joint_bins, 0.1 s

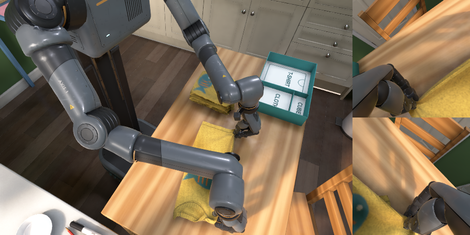R joints 38 22 -25 61 34 -77 4, 636 -238 831, -40 -12 -91, 87 24 -42, 0, tips 16 36 124, 24 51 125, 6 52 125, -13 48 121. L joints 29 13 -39 81 19 -87 58, 557 59 832, -41 -12 -91, -88 -22 42, 0, tips 13 -42 123, 24 -50 125, 6 -54 126, -13 -47 120. Torso joints 735. Base. Camera 626 -442 1541, -34 49 -80, 83 56 -1

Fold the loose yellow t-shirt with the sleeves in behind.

131 127 127 122 129 130 127 0 128 128 128 128 128 128 128 128 128 128 128 128 129 128 128 126 128 129 127 1 128 128 128 128 128 128 128 128 128 128 128 128 128 128 128 128
